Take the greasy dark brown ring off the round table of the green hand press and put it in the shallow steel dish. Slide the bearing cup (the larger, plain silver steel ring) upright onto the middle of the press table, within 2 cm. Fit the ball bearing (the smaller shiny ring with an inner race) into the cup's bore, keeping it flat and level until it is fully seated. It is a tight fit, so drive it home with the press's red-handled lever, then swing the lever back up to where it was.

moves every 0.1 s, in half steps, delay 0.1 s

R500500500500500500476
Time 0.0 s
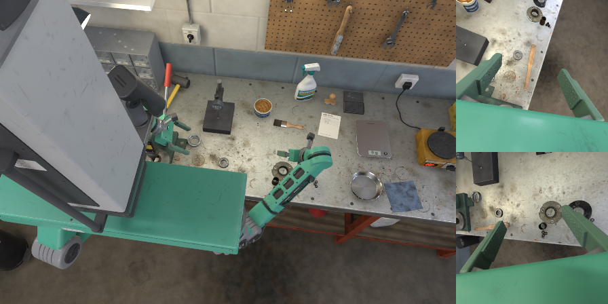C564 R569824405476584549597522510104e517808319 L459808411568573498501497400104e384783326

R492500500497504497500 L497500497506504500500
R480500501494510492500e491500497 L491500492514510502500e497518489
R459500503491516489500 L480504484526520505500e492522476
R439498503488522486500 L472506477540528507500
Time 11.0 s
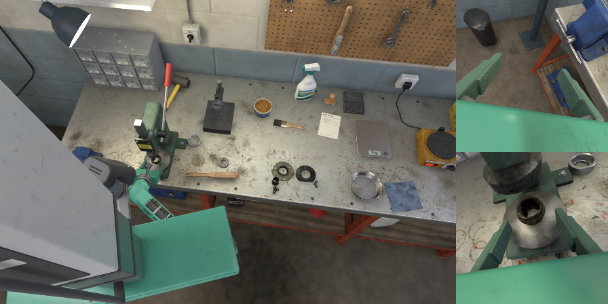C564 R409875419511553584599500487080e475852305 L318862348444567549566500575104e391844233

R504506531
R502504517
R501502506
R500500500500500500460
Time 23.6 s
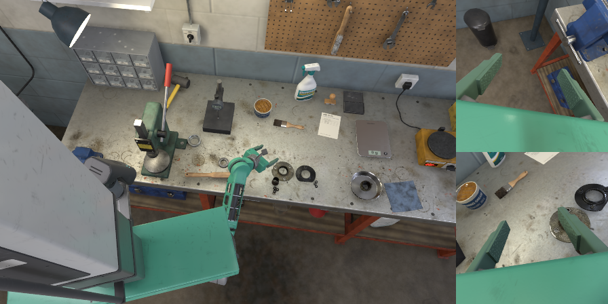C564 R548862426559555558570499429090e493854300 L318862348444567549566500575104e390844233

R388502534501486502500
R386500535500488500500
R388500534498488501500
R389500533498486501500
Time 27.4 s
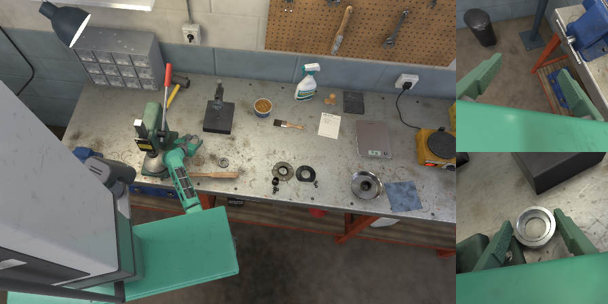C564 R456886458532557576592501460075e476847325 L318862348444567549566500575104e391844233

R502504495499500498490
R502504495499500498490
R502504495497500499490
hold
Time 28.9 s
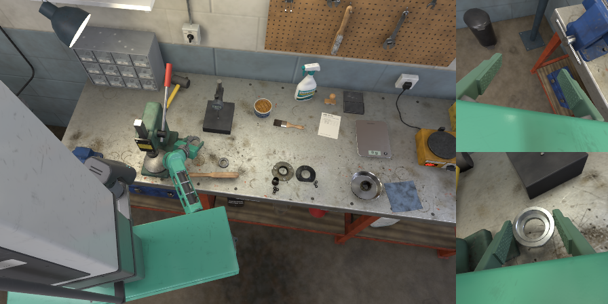C564 R458877451531558575592500462071e480850316 L318862348444567549566500575104e391844233

R494472396500488500500
R476478400502490499500
R459484402502490499500
R444492407500490500500
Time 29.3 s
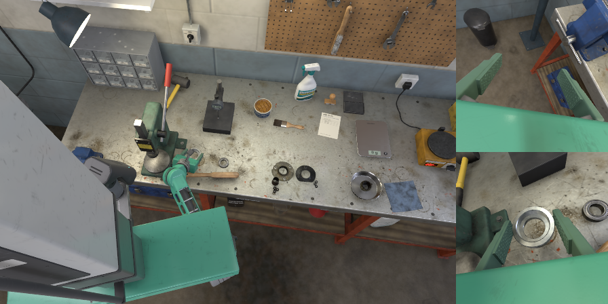C564 R459871430525558577595500469071e488854298 L318863348444567549566500575104e391844233

R433494412500488500500
R421498427500488500500
R408498442502490499500
R396498463503490501500
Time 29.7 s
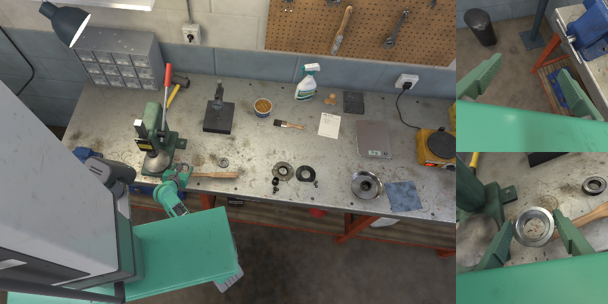C564 R447870411520558579597500476071e493854289 L318862348444567549566500575104e391844233

R388500485501490502500
R387504501500490500500
R391504513500492500500
R410508525500494500500
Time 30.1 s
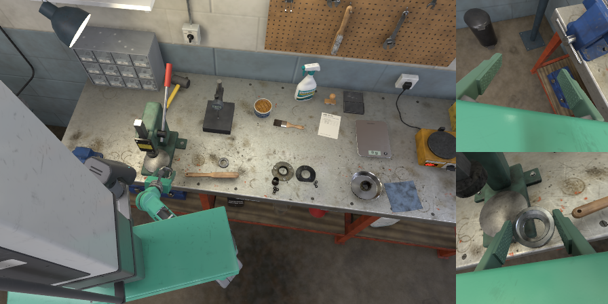C564 R423871405514557581599500484071e486854296 L318862348444567549566500575104e390844233

R431512537501494502500
R466518550
R493518554500498500500
R505514553
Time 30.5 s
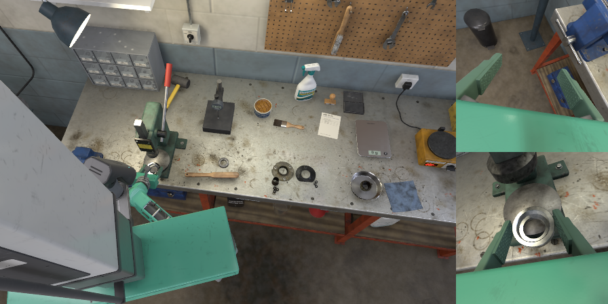C564 R409873411511557581599500487071e476852303 L318862348444567549566500575104e391844233

R506506548
R507504539
R507504528500500500519
R506504517
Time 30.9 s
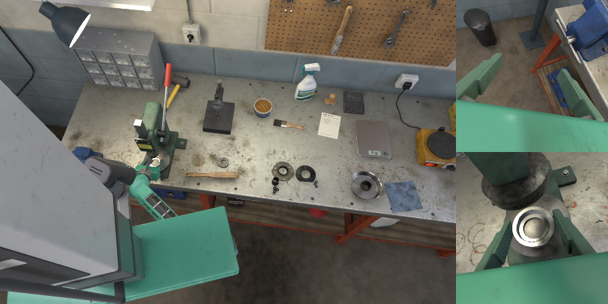C564 R409875422510557581599500487071e473850308 L318862348444567549566500575104e391844233

hold
hold
hold
hold
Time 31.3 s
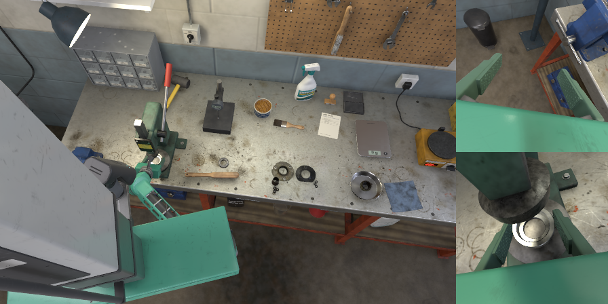C564 R410875424510558581599500487073e473850309 L318862348444567549566500575104e391844233

hold
hold
hold
hold
R497490490
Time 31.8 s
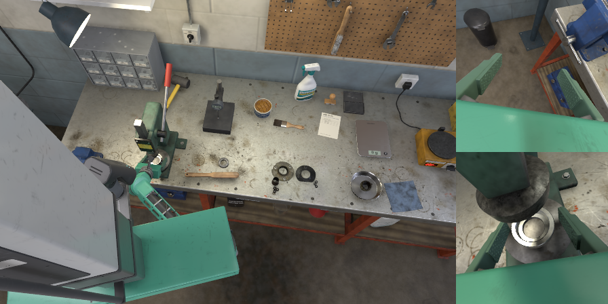C564 R410875424510557581599500487090e473850309 L318862348444567549566500575104e391844233

R497480475
R494476452
R497476433500500500482
R514476433500508500500
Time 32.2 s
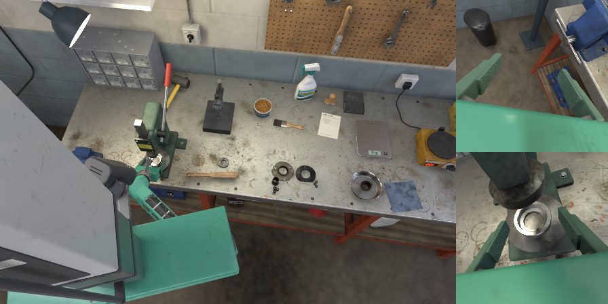C564 R409872417510557581599500487090e474851307 L318862348444567549566500575104e391844233

R539478448499518498500
R565480469499528498500
R587480483501534497500
R598482491502538499500
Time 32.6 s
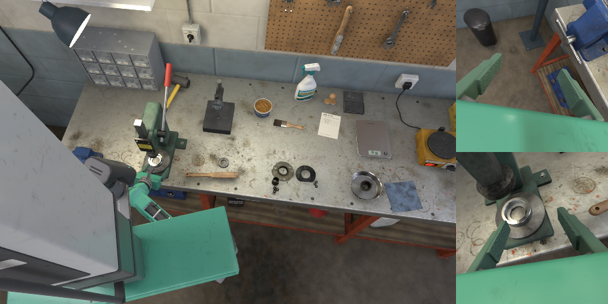C564 R418867407521557579597500474084e478852302 L318862348444567549566500575104e391844233

R601484494502540499500
R598486500501540497500
R596488505501538497500
R595490512501538497500
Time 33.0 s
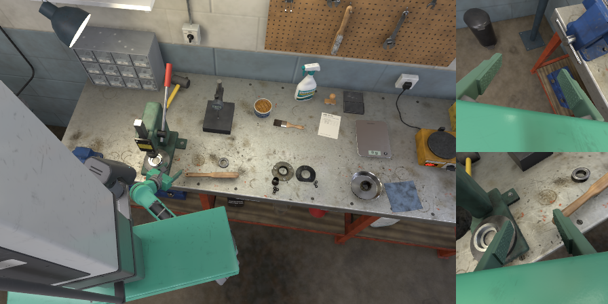C564 R438864406542556571586499450072e481852301 L318862348444567549566500575104e391844233

R596494516501540497500
R593496522502540499500
R589496528502538499500
R588498531501538497500
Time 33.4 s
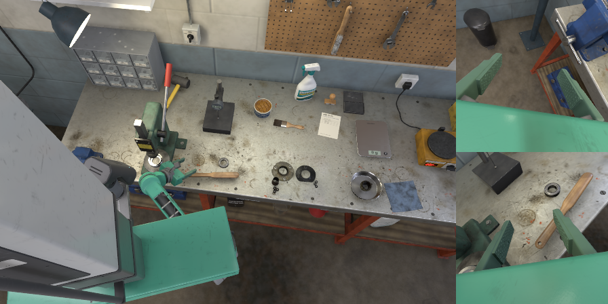C564 R458863410560555558570500428072e480851304 L318862348444567549566500575104e391844233

R586500532501538497500
R585504530502538499500
R582508527502536499500
R578520524499538498500
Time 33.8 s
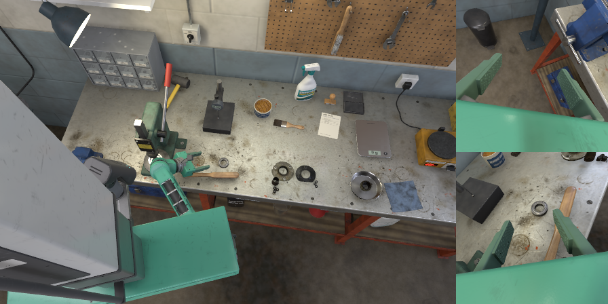C564 R475863416574554540548500412072e478849311 L318862348444567549566500575104e391844233

R571534523499538498500
R563544521502536499500
R554548516502532499500
R541540511502524499500
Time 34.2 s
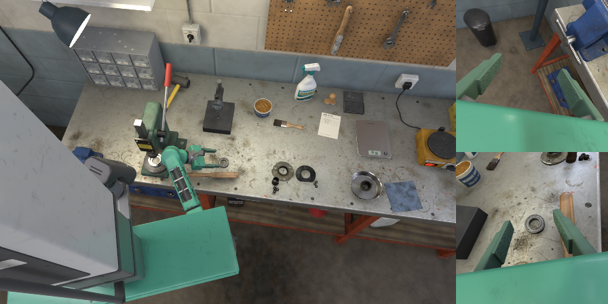C564 R490870421582554519523500403072e477846322 L318862348444567549566500575104e391844233

R527528509502516499500
R513514505
R503506501
hold
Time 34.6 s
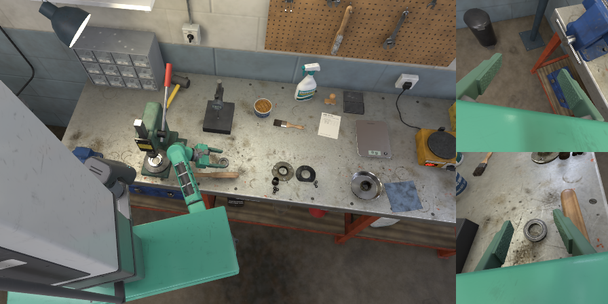C564 R495876422584553511513500401072e477844327 L318862348444567549566500575104e391844233

hold
hold
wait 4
R506512504
R510526506
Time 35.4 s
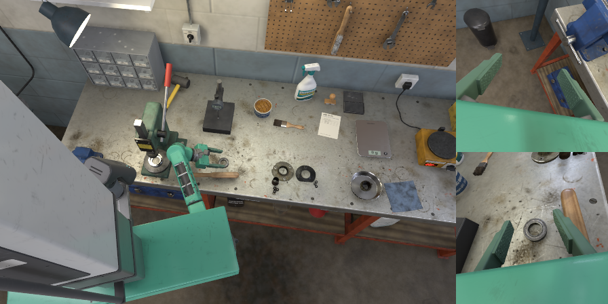C564 R495876422584553512514500401072e477844327 L318862348444567549566500575104e391844233

R514542506
R514546506
R512544503
R507534501
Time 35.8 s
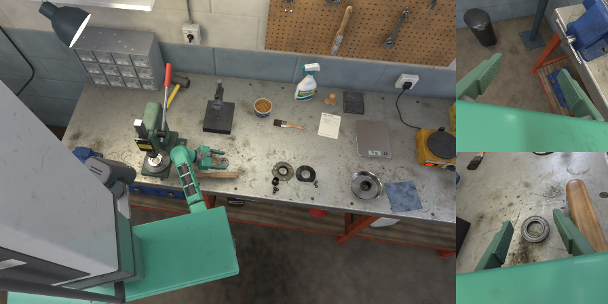C564 R497884423584553511513500401072e478845328 L318862348444567549566500575104e391844233

R501518502
hold
hold
R500500500498500501460
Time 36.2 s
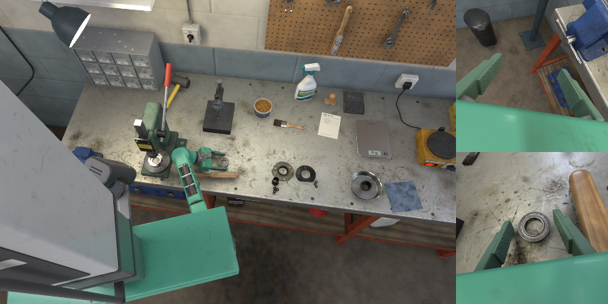C564 R498887424584553512513500401072e478845328 L318862348444567549566500575104e391844233

R502500499498500501460
R500500500500500500460
hold
R499500498500500500460
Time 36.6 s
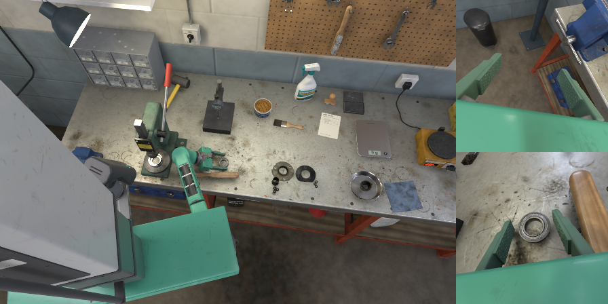C564 R498887424584553511513500401070e478845328 L318862348444567549566500575104e391844233

R500500500500500500460
R500500500500500500460
R500500500500500500490
R500500500500500500490
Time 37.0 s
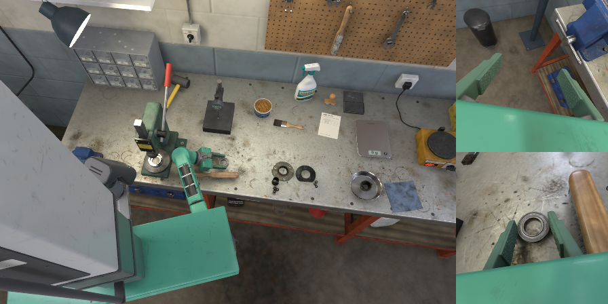C564 R498887424584553511513500401054e478845328 L318862348444567549566500575104e391844233

R500500500500500500490
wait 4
R497486499
R493468499
R484442499
R477426498
R465426492500496500500
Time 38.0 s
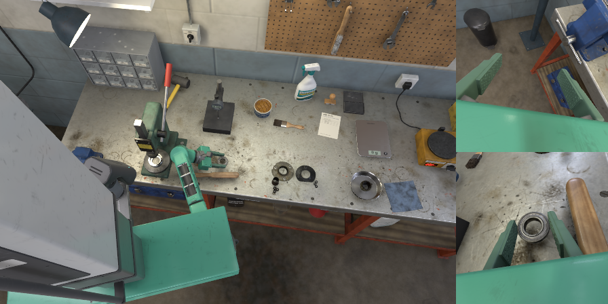C564 R496881423584553512514500401054e477844328 L318862348444567549566500575104e391844233

R455440486500490500500
R441460479499478498500
R433480477499468498500
R428494475500464500500
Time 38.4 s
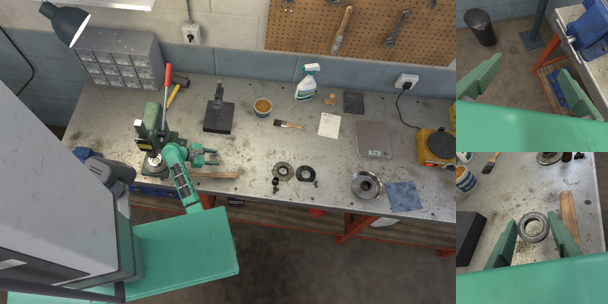C564 R487869421582554518522500402054e476845324 L318862348444567549566500575104e391844233

R425498474500462500500
R423500473500462500500
R422500471500462500500
R419500470500462500500
